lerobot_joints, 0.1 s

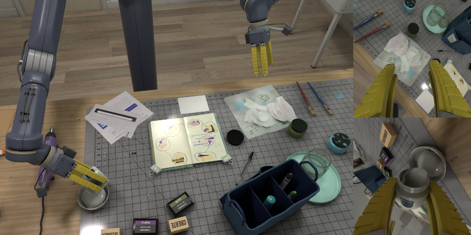R joints 42 27 -10 57 97 -100 -97, 738 -344 77, 30 60 -74, -76 -32 -56, 68. L joints 58 57 -67 123 76 -102 139, 578 328 192, 49 8 -87, 64 -71 30, 76. Camera 1190 -251 891, -58 22 -79, 35 94 1
{"right_j1.pos": 41.5, "right_j2.pos": 26.8, "right_j3.pos": -10.2, "right_j4.pos": 57.2, "right_j5.pos": 97.1, "right_j6.pos": -99.8, "right_j7.pos": -96.8, "right_grip.pos": 62, "left_j1.pos": 57.5, "left_j2.pos": 57.3, "left_j3.pos": -67.4, "left_j4.pos": 122.9, "left_j5.pos": 76.3, "left_j6.pos": -102.2, "left_j7.pos": 139.5, "left_grip.pos": 69}

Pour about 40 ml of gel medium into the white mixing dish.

{"right_j1.pos": 39.8, "right_j2.pos": 27.2, "right_j3.pos": -11.0, "right_j4.pos": 62.0, "right_j5.pos": 92.4, "right_j6.pos": -97.3, "right_j7.pos": -96.8, "right_grip.pos": 49, "left_j1.pos": 57.5, "left_j2.pos": 57.3, "left_j3.pos": -67.4, "left_j4.pos": 122.9, "left_j5.pos": 76.3, "left_j6.pos": -102.2, "left_j7.pos": 139.5, "left_grip.pos": 69}
